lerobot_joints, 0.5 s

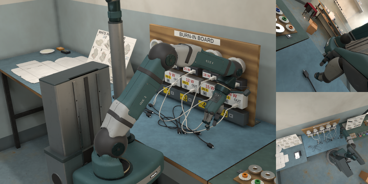R joints -74 34 81 101 165, 185 429 105, -16 3 -99, -6 -100 -2, 15, tips 15 26 124, 16 68 125, 6 44 74. Torso joints 473. Base. Camera 899 -713 802, -65 66 -38, 73 68 -5
{"j1.pos": -74.5, "j2.pos": 34.4, "j3.pos": 81.5, "j4.pos": 101.1, "j5.pos": 164.7, "grip.pos": 16, "thumb_x.pos": 14.9, "thumb_y.pos": 25.5, "thumb_z.pos": 124.4, "index_x.pos": 15.6, "index_y.pos": 68.3, "index_z.pos": 125.1, "middle_x.pos": 6.2, "middle_y.pos": 43.7, "middle_z.pos": 74.2, "t1.pos": 473.3, "forward.pos": 0.0, "left.pos": 0.0, "turn_left.pos": 0.0}

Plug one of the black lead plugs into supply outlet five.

{"j1.pos": -74.4, "j2.pos": 37.5, "j3.pos": 81.5, "j4.pos": 98.6, "j5.pos": 166.8, "grip.pos": 15, "thumb_x.pos": 14.7, "thumb_y.pos": 25.6, "thumb_z.pos": 124.4, "index_x.pos": 15.5, "index_y.pos": 68.0, "index_z.pos": 125.0, "middle_x.pos": 6.1, "middle_y.pos": 43.8, "middle_z.pos": 74.3, "t1.pos": 473.3, "forward.pos": -0.1, "left.pos": 0.0, "turn_left.pos": 0.0}
